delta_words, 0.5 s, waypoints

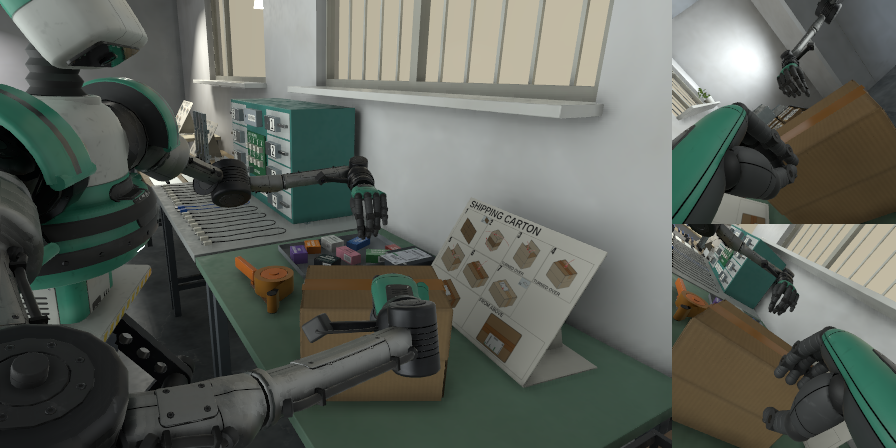R 74 354 597, 2 82 57, 3 -57 82, 33, tips 15 19 125, 21 67 126, 4 68 125, -12 68 122, -28 65 109. L 65 338 963, 5 82 -57, -8 57 81, 0, tips 15 -41 124, 21 -51 126, 4 -49 125, -12 -51 122, -28 -90 109. Base. Camera 574, 0 31 95, 100 -1 0

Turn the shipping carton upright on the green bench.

R left 3 down 87 away 49 tipaway 0 close 21t500511500i500489500m500490500r500490500l500490500 L right 1 down 98 near 39 cw 1t501497499i500503499m500500500r500500500l500500500 B500500500
